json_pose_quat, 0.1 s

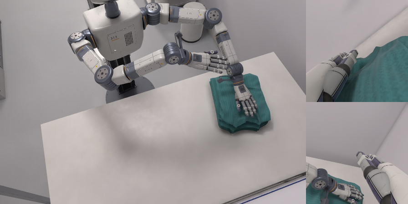R 545 263 383, -2 39 -92, 55 77 31, 30, tips 55 104 74, 27 144 97, 5 154 102, -18 145 97, -40 123 85. L 714 450 53, 36 -6 -93, -92 14 -37, 30, tips 56 -104 75, 27 -144 96, 4 -153 102, -18 -145 98, -40 -123 85. Base. Camera 1057 -245 1333, -43 18 -89, 46 89 -4
{"right": {"position": [0.545, 0.263, 0.383], "rotation": [0.069, -0.282, -0.939, -0.186], "gripper": 0.030, "thumb": [0.055, 0.104, 0.074], "index": [0.027, 0.144, 0.097], "middle": [0.005, 0.154, 0.102], "ring": [-0.018, 0.145, 0.097], "little": [-0.040, 0.123, 0.085]}, "left": {"position": [0.714, 0.450, 0.053], "rotation": [0.120, -0.640, 0.746, -0.143], "gripper": 0.030, "thumb": [0.056, -0.104, 0.075], "index": [0.027, -0.144, 0.096], "middle": [0.004, -0.153, 0.102], "ring": [-0.018, -0.145, 0.098], "little": [-0.040, -0.123, 0.085]}, "base": [0.000, 0.000, 0.000]}

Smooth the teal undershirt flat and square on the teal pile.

{"right": {"gripper": 0.029, "thumb": [0.056, 0.104, 0.074], "index": [0.026, 0.143, 0.097], "middle": [0.005, 0.153, 0.102]}, "left": {"position": [0.714, 0.450, 0.051], "rotation": [0.123, -0.638, 0.746, -0.144], "thumb": [0.056, -0.103, 0.075], "middle": [0.004, -0.154, 0.102]}}
